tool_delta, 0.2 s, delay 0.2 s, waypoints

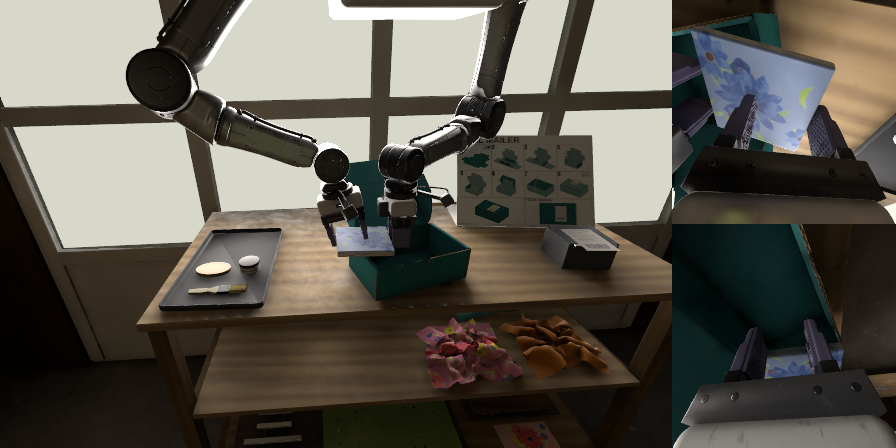R 137 358 683, 2 100 0, 3 0 -100, 45. L 23 348 677, 23 97 1, -97 23 -3, 62. Base. Camera 480, -1 43 90, 100 2 0

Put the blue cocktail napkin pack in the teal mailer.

R495499498500499499499 L499496500502501501498 B499490491
